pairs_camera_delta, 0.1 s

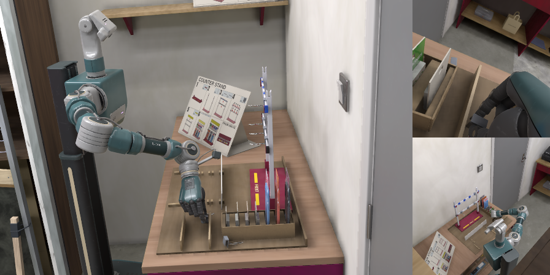R -7 260 1679, 31 91 29, -14 35 -93, 0, tips 15 36 124, 16 58 125, 6 45 65, -10 41 57, -21 41 52. Base. Camera 903, -8 -93 -36

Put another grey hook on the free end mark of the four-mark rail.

position x=+7 y=-44 z=+3 rotation rx=-1.1 ry=-4.3 rz=-1.6 grip=-1 thumb thumb_x=+2 thumb_y=+12 thumb_z=-4 index index_x=+2 index_y=-12 index_z=-4 middle middle_x=+0 middle_y=+0 middle_z=-1 ring ring_x=-1 ring_y=+1 ring_z=+0 little little_x=+0 little_y=+0 little_z=-1
